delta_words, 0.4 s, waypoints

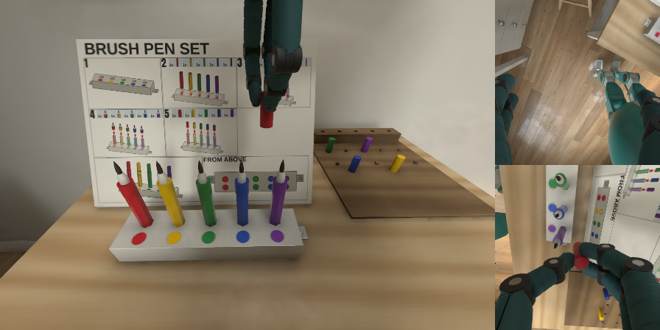R 24 57 211, 1 100 1, -18 0 98, 3, tips 0 -10 145, 12 10 146, -12 11 146. L -410 -141 -45, 0 100 0, 91 0 41, 126, tips 0 75 145, 12 -74 147, -12 -74 147. Base. Head -24 37. Camera 277, 0 60 80, 100 0 0

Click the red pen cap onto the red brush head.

R left 164 up 5 near 37 tipaway 0 close 3t500514493i500488495m500488495 L right 0 tipaway 0 B500500500
